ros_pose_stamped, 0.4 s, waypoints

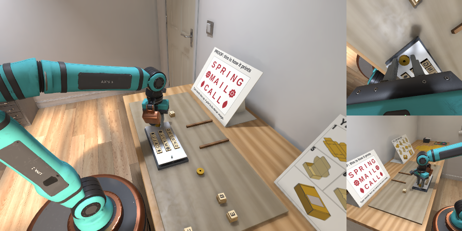R 399 196 876, 0 0 -100, 97 -22 0, 34. Camera 424 -503 1419, 6 81 -58, 100 -9 -2
pose: {position: {x: 0.3988, y: 0.1963, z: 0.8758}, orientation: {x: -0.782, y: -0.624, z: -0.001, w: 0.000}}
gripper: {position: 0.0344}

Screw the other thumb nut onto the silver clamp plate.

pose: {position: {x: 0.4003, y: 0.1946, z: 0.8955}, orientation: {x: -0.777, y: -0.630, z: -0.001, w: 0.001}}
